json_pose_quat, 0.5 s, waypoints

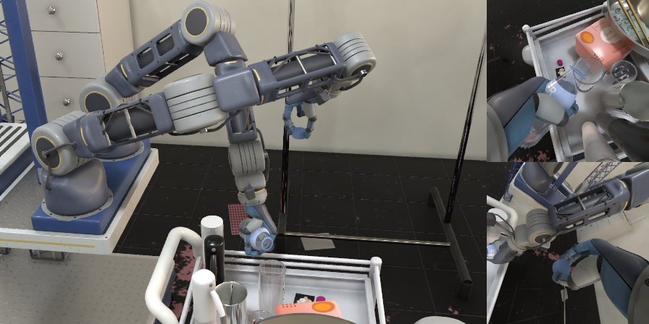R 709 -70 393, 0 0 -100, -84 54 0, 23, tips 14 21 104, 20 56 106, 6 57 105, -8 36 47. L 616 -185 137, -39 -50 -78, -83 -18 53, 0, tips 15 -33 99, 17 -43 100, 4 -35 102, -9 -42 99. Camera 714 -1183 913, -10 87 -48, 99 12 0
{"right": {"position": [0.709, -0.070, 0.393], "rotation": [0.001, 0.478, -0.878, 0.000], "gripper": 0.023, "thumb": [0.014, 0.021, 0.104], "index": [0.020, 0.056, 0.106], "middle": [0.006, 0.057, 0.105], "ring": [-0.008, 0.036, 0.047]}, "left": {"position": [0.616, -0.185, 0.137], "rotation": [0.334, 0.768, -0.547, -0.014], "gripper": 0.000, "thumb": [0.015, -0.033, 0.099], "index": [0.017, -0.043, 0.100], "middle": [0.004, -0.035, 0.102], "ring": [-0.009, -0.042, 0.099]}}

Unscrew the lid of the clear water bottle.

{"right": {"gripper": 0.008, "thumb": [0.015, 0.040, 0.099], "index": [0.018, 0.045, 0.102], "middle": [0.005, 0.049, 0.103], "ring": [-0.008, 0.037, 0.047]}, "left": {"position": [0.616, -0.182, 0.133], "rotation": [0.325, 0.774, -0.543, -0.032], "thumb": [0.021, -0.071, 0.073], "index": [0.017, -0.027, 0.092], "middle": [0.005, -0.025, 0.096], "ring": [-0.009, -0.041, 0.099]}}
